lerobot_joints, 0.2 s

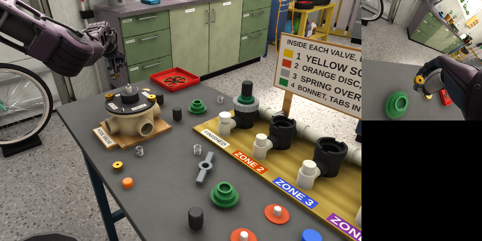R joints 42 22 -58 78 39 -52 10, 557 -28 96, 0 0 -100, 82 58 0, 17, tips 13 24 105, 20 53 106, 5 52 105, -8 33 49, -18 33 45. Torso joints 820. Base. Camera -13 -812 471, 65 55 -53, 62 -78 -5
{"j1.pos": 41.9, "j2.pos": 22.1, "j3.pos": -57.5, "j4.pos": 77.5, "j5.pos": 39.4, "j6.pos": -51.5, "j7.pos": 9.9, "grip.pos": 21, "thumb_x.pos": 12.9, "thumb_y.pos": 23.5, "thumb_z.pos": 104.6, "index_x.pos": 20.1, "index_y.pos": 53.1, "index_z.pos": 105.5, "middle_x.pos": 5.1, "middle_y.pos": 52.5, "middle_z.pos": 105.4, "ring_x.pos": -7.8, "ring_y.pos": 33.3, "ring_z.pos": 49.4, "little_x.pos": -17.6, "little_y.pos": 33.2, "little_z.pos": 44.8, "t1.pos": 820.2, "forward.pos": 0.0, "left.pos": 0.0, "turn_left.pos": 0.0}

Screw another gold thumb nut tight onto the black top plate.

{"j1.pos": 44.2, "j2.pos": 28.7, "j3.pos": -58.2, "j4.pos": 80.9, "j5.pos": 53.7, "j6.pos": -51.8, "j7.pos": -4.6, "grip.pos": 2, "thumb_x.pos": 13.8, "thumb_y.pos": 37.3, "thumb_z.pos": 100.6, "index_x.pos": 19.0, "index_y.pos": 47.0, "index_z.pos": 103.7, "middle_x.pos": 4.8, "middle_y.pos": 46.0, "middle_z.pos": 102.8, "ring_x.pos": -7.8, "ring_y.pos": 33.9, "ring_z.pos": 48.6, "little_x.pos": -17.6, "little_y.pos": 33.7, "little_z.pos": 43.3, "t1.pos": 820.2, "forward.pos": 0.0, "left.pos": 0.0, "turn_left.pos": 0.0}
